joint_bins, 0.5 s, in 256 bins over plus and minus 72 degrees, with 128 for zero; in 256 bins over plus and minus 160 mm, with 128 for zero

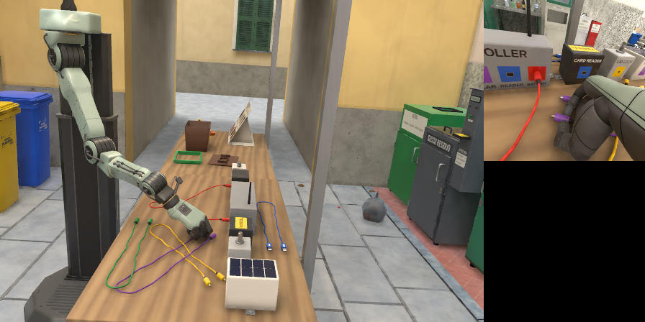R joints -51 27 62 27 -53 -6, 417 599 -3, -32 25 -91, 58 82 2, 2, tips 23 40 128, 24 69 130, 8 52 81, -14 49 72. Torso joints 690. Base. Camera 1723 696 697, -96 3 -29, 1 100 7

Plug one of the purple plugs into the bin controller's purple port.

121 120 155 108 119 161 0 129 135 125 129 121 126 128 129 126 128 129 126 128 128 128 128
